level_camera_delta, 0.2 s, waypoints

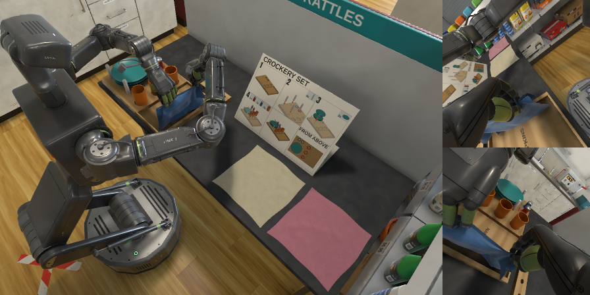R -110 814 892, 0 100 -1, -69 0 73, 0, tips 15 41 124, 21 54 126, 4 52 124, -13 48 122, -28 49 109. L -230 813 782, -1 100 0, -70 0 72, 0, tips 16 -44 124, 21 -63 125, 4 -54 126, -13 -53 122, -28 -55 109. Base. Camera 1753, 0 82 57, 100 0 0

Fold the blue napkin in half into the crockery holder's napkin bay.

R499503501500500500501t501508497i500493497m500499500r500501500l500500500 L499503501500500500501t501491497i500503499m500505498r500500500l500500500 B500500500
